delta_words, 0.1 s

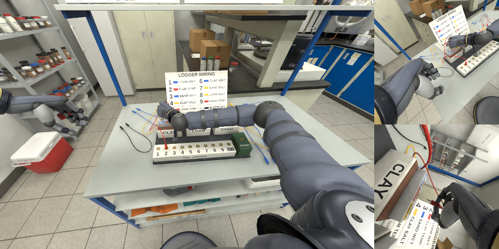R -99 407 560, 17 35 92, -98 -3 19, 0, tips 18 35 106, 19 55 108, 6 45 63, -10 43 56, -22 42 51. L -337 266 276, 33 94 -6, -19 0 -98, 26, tips 15 -26 124, 21 -67 125, 4 -67 125, -12 -68 122, -28 -70 109. Base. Head -19 43. Camera 568, 0 68 73, 100 0 0

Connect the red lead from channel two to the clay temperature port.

R down 10 away 1 tipaway 5t503517491i504483487m500500500r500500500l500500500 L right 0t500499500i500500501m500500500r500500500l500500500 B500500500
